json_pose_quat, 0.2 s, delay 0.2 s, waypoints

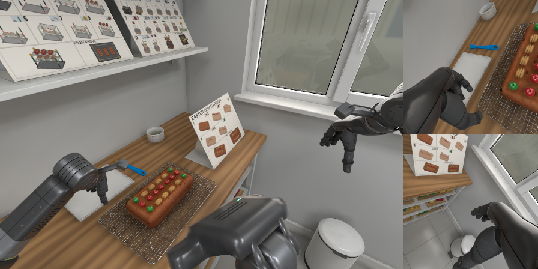R 421 -276 351, 0 0 -100, 100 0 0, 96, tips 15 -12 123, 21 106 124, 4 106 125, -13 107 122, -28 104 102. L 401 419 170, 0 -1 -100, -90 -44 0, 28, tips 15 -17 124, 16 -76 126, 6 -43 74, -10 -40 66, -22 -40 59. Base. Camera -32 73 679, 85 5 -52, 5 -100 0
{"right": {"position": [0.421, -0.276, 0.351], "rotation": [0.001, 0.708, 0.706, 0.001], "gripper": 0.096, "thumb": [0.015, -0.012, 0.123], "index": [0.021, 0.106, 0.124], "middle": [0.004, 0.106, 0.125], "ring": [-0.013, 0.107, 0.122], "little": [-0.028, 0.104, 0.102]}, "left": {"position": [0.401, 0.419, 0.170], "rotation": [0.003, 0.848, -0.530, 0.003], "gripper": 0.028, "thumb": [0.015, -0.017, 0.124], "index": [0.016, -0.076, 0.126], "middle": [0.006, -0.043, 0.074], "ring": [-0.010, -0.040, 0.066], "little": [-0.022, -0.040, 0.059]}, "base": [0.000, 0.000, 0.000]}

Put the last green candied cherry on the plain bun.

{"right": {"rotation": [0.000, 0.708, 0.707, 0.000]}, "left": {"position": [0.392, 0.514, 0.183], "rotation": [0.000, 0.850, -0.527, 0.002], "little": [-0.021, -0.039, 0.060]}}
